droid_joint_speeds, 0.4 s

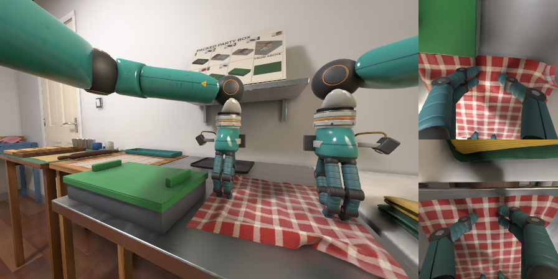R joints 111 49 -77 96 92 -86 -111, 510 -72 17, -3 0 -100, -100 -4 3, 35, tips 0 -27 145, 12 25 146, -12 26 146. L joints 110 59 -79 103 -86 84 70, 503 132 18, -3 0 -100, 100 4 -3, 34, tips 0 26 145, 12 -25 147, -12 -25 147. Torso joints 371. Base. Head 24 4. Camera 177 37 160, 91 40 -7, 40 -92 0

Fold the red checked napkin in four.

[0.00, 0.00, 0.00, 0.00, 0.00, 0.00, 0.00, 0.81, 0.000, 0.010, -0.001, 0.000, -0.016, 0.000, 0.000, -0.013, 0.000, 0.00, -0.01, 0.00, -0.01, 0.00, 0.00, 0.00, 0.84, 0.000, -0.013, 0.002, 0.000, 0.017, 0.000, 0.000, 0.017, 0.000, 0.000, 0.000, 0.000, 0.000, 0.00, 0.00]
